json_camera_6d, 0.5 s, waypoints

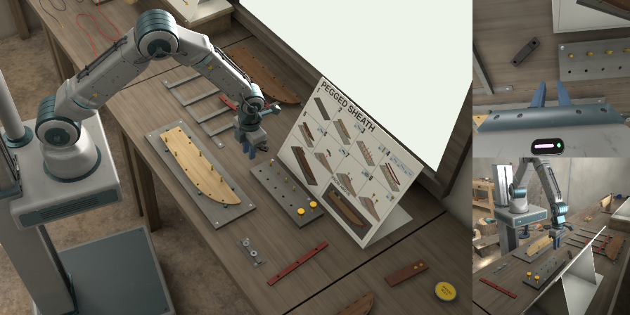R 40 -16 1777, 0 66 75, 55 63 -55, 22. Base. Camera 2190, -1 -66 -75
{"arm": {"position": [0.040, -0.016, 1.777], "rotation": [0.836, -0.411, 0.363, 0.548, 0.626, -0.555], "gripper": 0.022}, "base": [0.000, 0.000, 0.000]}

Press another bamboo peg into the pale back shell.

{"arm": {"position": [0.110, -0.001, 1.780], "rotation": [0.836, -0.413, 0.361, 0.549, 0.624, -0.557], "gripper": 0.022}, "base": [0.000, 0.000, 0.000]}
